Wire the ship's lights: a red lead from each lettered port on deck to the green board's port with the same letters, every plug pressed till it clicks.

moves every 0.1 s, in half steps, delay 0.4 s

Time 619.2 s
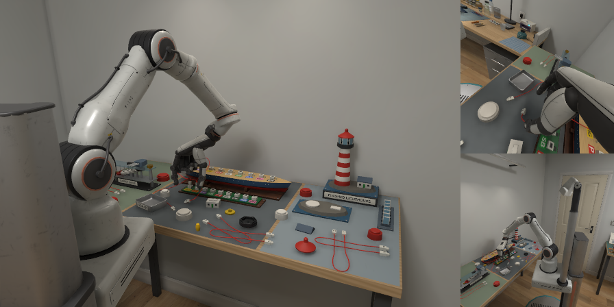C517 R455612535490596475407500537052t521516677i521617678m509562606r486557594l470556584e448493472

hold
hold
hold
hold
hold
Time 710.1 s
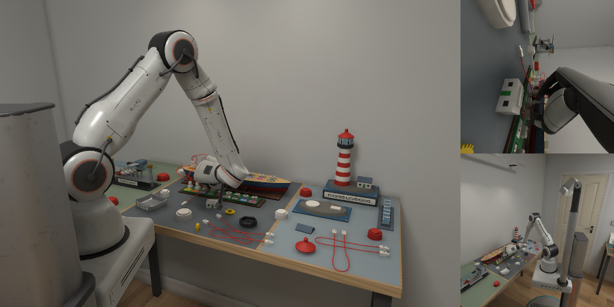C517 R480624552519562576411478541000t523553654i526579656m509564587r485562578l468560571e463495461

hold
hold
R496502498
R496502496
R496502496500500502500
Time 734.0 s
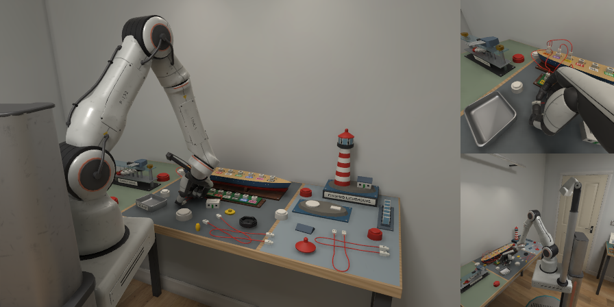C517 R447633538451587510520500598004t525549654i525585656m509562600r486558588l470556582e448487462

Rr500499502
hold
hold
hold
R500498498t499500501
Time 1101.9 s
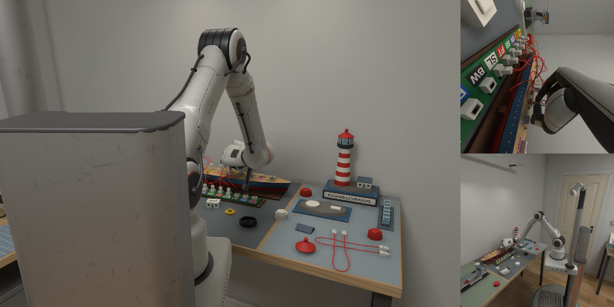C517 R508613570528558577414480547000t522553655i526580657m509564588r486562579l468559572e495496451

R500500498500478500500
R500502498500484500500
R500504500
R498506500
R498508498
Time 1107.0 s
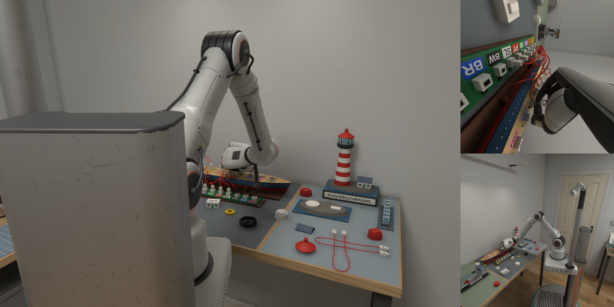C517 R507614570522555580405494530000t521553655i526580657m509564591r486560581l468559573e496497452

R502476504482516505500r500500502l500500502
R502472506476518506500t500501500l501500502
R505472508478518506500i500499500l501500502
R502482504486512505500i500499500
Rl500499502
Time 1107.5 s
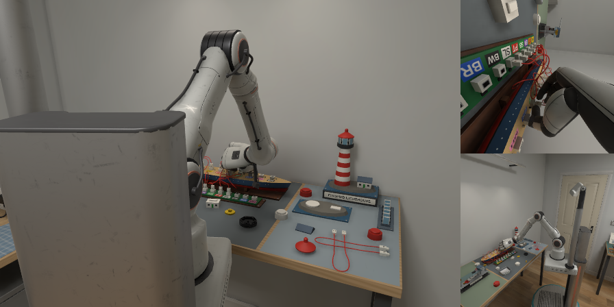C517 R507614570524557578406494533008t525546654i525588656m509562605r486557592l469557581e495496451

R502498498500502500500
Ri499499500
Rl501500500
Rl501500500
Rt499503500i500496500
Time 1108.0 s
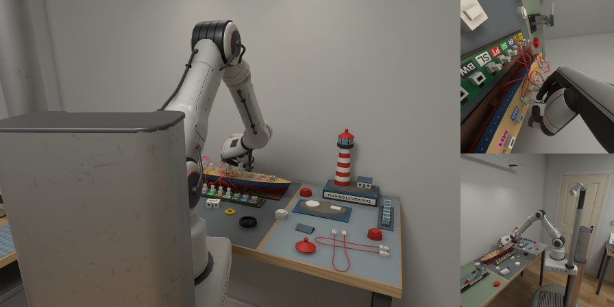C517 R508610571529570566410495544007t525547654i525586656m509562605r486557594l470556584e491491448

R498500498t500505500i501495500
Ri501495500
Rt500503500i501495500
Rt499503500i500495500
Ri500495500
Rt500504500i500494500
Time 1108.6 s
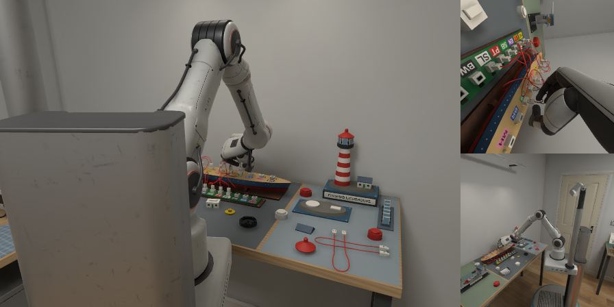C517 R508610571529569566411495545002t524549654i525583657m509562605r486557594l470556584e491491448

R500502498t501500500i500498499
R500504498t502508496i502491495m500500498r500500498l500500498
R500508498t502515492i503484490m500500495r500500496l500500496
R500510498t503520489i504480488r500500496l501501496
R500512496m500500495r500500496l501501496
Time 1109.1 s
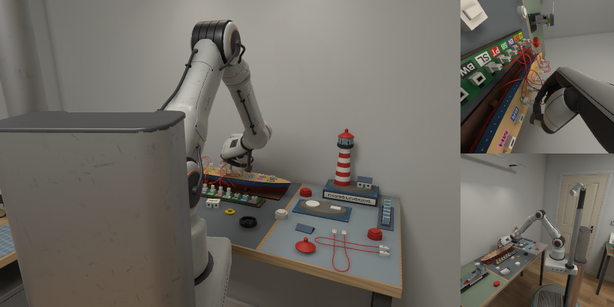C517 R508610571529569566411495545000t524553655i526578658m509562605r486557594l470556584e491491448

R502516496m500500496r500500496l501501497
R504518496t504519490m500500496r500501496l500501497
R502520494t504518491m500500496r500501496l500501497
R500522494i503483490m500500496r500501496l500501497
Rm500500496r500501496l500501497
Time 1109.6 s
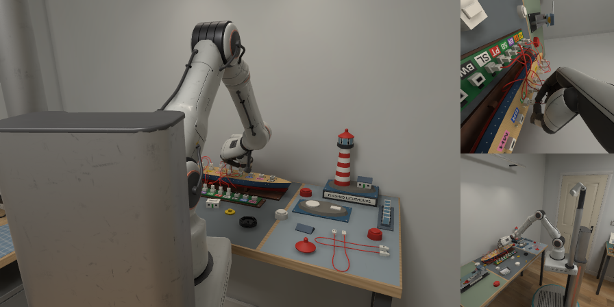C517 R508611572529569566411495545000t523554654i526578658m509562599r486557589l470557580e491492449

Rm500501496r499501496l500501497
hold
Rm500502498r499502498
R500522494
R502520494
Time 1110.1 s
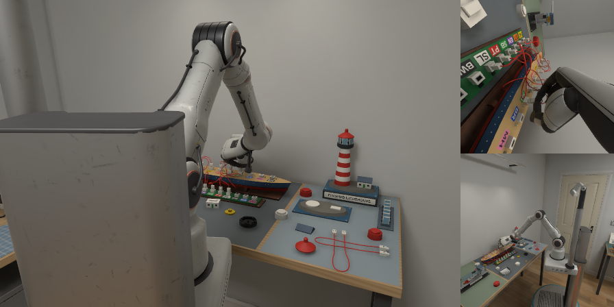C517 R508610572529569566411494545000t525557653i527575656m509562593r486558583l469558575e491492449

hold
R503520492
hold
R502522494
hold
hold
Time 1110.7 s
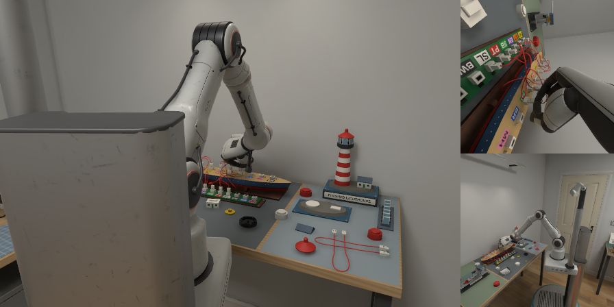C517 R508610572529569566411495545000t525557654i527575656m509564589r485560580l469559573e492492449

R497522492
R499524492
hold
hold
hold
R500512494t501514493i502487492m500499501r500501500
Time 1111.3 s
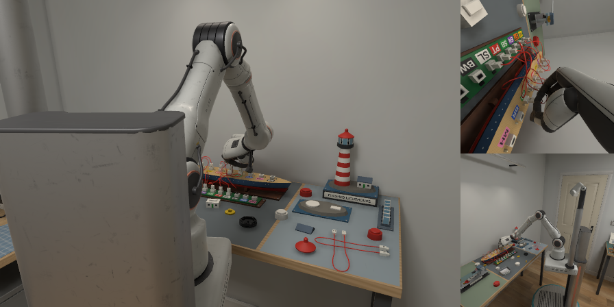C517 R509610572529569566411495545000t526558653i528573655m509564589r485560580l469559573e492492449

R500502496t500504497i500497497m500498507r500498503l501498505
R500500496t499493500i498509500m500499508r500498507l501497510
R498498496t499489502i498513501m500499507r500498512l500499507
R498494494t499488502i498514502r500499509l500499503
R498488494t500494501i499509501m500500503r500500506l500500502
R497484490i499506501m500500503r500500502l501500502
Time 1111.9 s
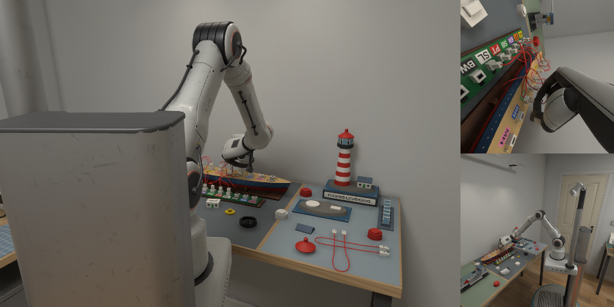C517 R509610572529570565411495545000t525558653i527573655m509563592r486560581l469558574e492492449

R495480488m500500503l501500502
R493478485i500499500m499500503l501500502
R493480483i501496500m499500503l501499501
R495486488m500500503l501499501
Rm500500503
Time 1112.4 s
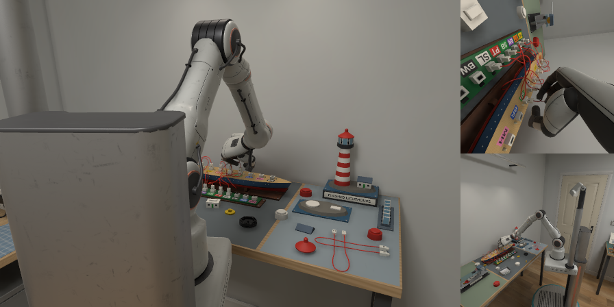C517 R509609570529569566411495545009t525546655i525590657m509562600r486557594l469556582e491491447

hold
hold
R500476494502500498500
R499454488506500498500
R501432484507496491500
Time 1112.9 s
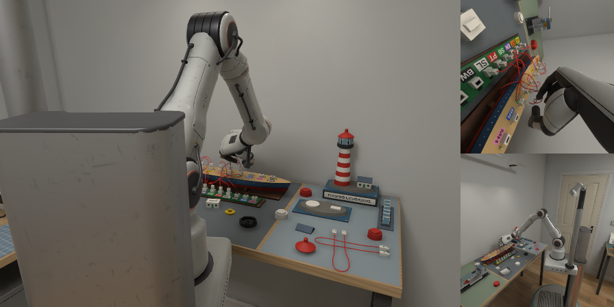C517 R507605568530569566411496545008t525546655i525588657m509562605r486557594l470555584e489487444

R505424482509490483500
R515430487509478467500
R523456490508468453500
R528476498506462447500
R530490500502458446500
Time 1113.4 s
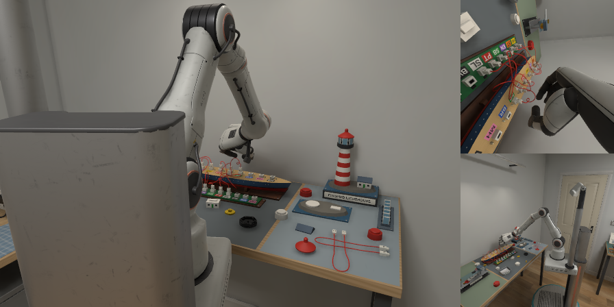C517 R507596566531566568410497544008t525546655i526587657m509562606r486557594l470555584e487483439

R530500500500458446500
R530504500500460448500
R528504500498460450500
R528506498498458448500
R530508498496458450500
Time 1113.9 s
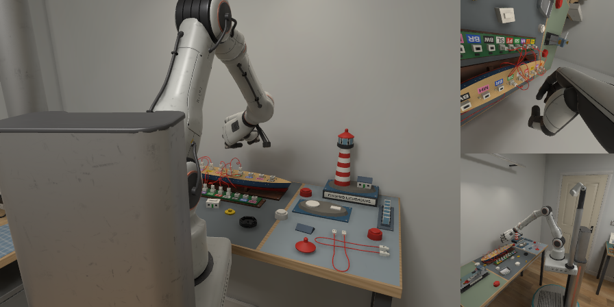C517 R513584565531548582407534515008t525546655i526587657m509562606r486557594l470555584e486479433

R530508500496458450500
R530510502496456450500
R530512500494456452500
R532510500492456452500
R530510502492456452500
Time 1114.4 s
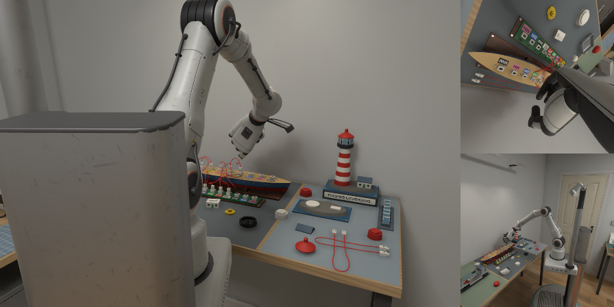C517 R520586565515537592436574481008t525546655i526587657m509562606r486557594l470555584e488481435

R530512502492456452500
R530514504490456453500
R530514504488456455500
R528514504488454455500
R528514504486454455500
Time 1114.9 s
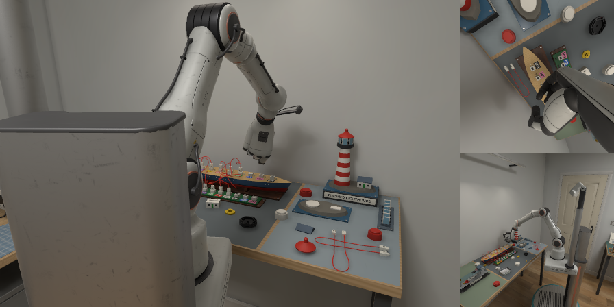C517 R528589566490540591490591459008t525546655i526587657m509562606r486557594l470555584e491484439

R529516506484454455500
R529518508484454455500
R527520508485454457500
R525520506483454457500
R525522508481452457500
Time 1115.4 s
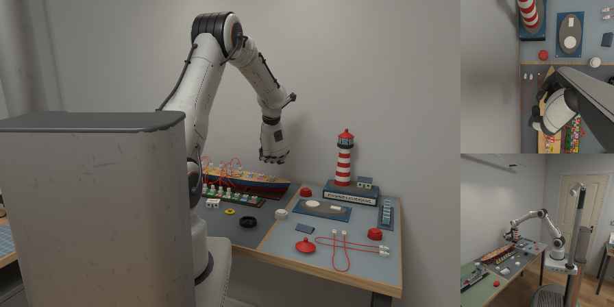C517 R535594566471558576547578459008t525546655i526587657m509562606r486557594l470555584e492488444

R525526508479452458500
R525528508477454458500
R525532510475456460500
R523538510475456462500
R523548508475460466500
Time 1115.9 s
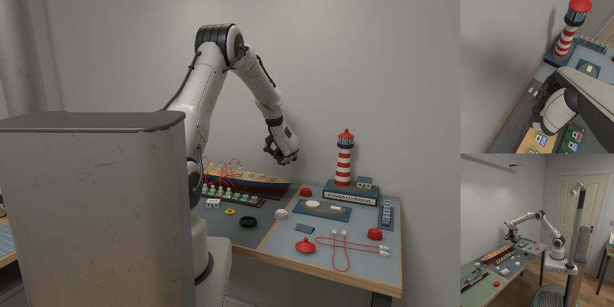C517 R543602567469581549588545481008t525546655i526587657m509562606r486557594l470555584e493494450

R519550507480470473500
R514550505489484485500
R508542503496494494500
R502524500
hold
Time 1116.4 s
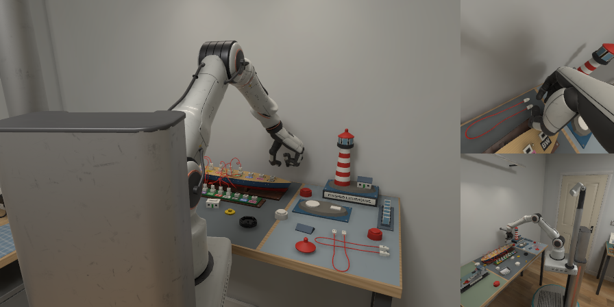C517 R552613567487598516598510517008t525546655i526587657m509562606r486557594l470555584e494503459

hold
R498522498500498500500t500497500i499503499
R496544500500494500500
R496544500i499502500
R498528500
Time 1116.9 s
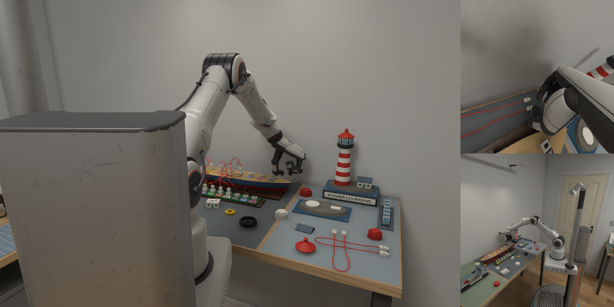C517 R554622568492599509597505525008t525546655i526587657m509562606r486557594l470555584e495509463

R500520498
R500518498
R500514496
R500512496t499500500
hold
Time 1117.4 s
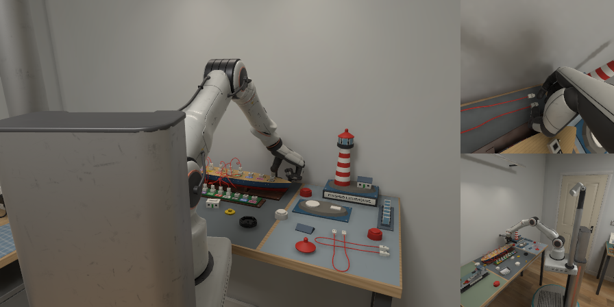C517 R554630568492599509596505527012t525543655i525590657m509562606r486557594l470555584e496513465

R498502496500498498500t499499500
Rt499499500
hold
Rt499502500i500497500
Rt499500500i500499499
